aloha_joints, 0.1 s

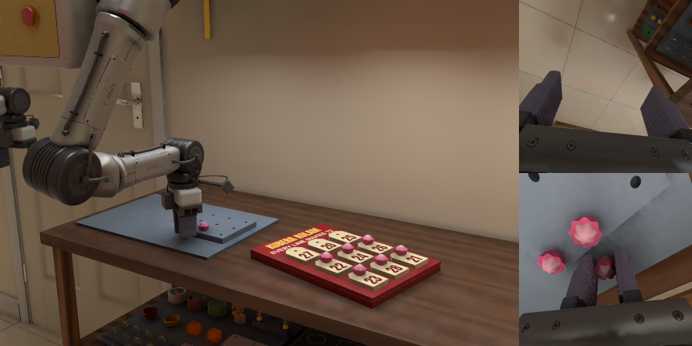R joints -35 -8 -5 123 -10 -88 33, 181 -172 35, 0 0 -100, -54 -84 -1, 23. L joints -37 19 22 131 28 -98 10, 180 400 118, 0 0 -100, 22 -98 0, 94. Torso joints 491. Camera -797 -981 499, 82 51 -26, 53 -85 -1
[-0.640, 0.337, 0.378, 2.279, 0.494, -1.713, 0.167, 1.00, -0.603, -0.148, -0.089, 2.145, -0.168, -1.543, 0.569, 0.25, 0.491]

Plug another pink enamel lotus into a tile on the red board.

[-0.640, 0.337, 0.378, 2.279, 0.494, -1.713, 0.167, 1.00, -0.606, -0.151, -0.092, 2.189, -0.172, -1.583, 0.563, 0.14, 0.491]
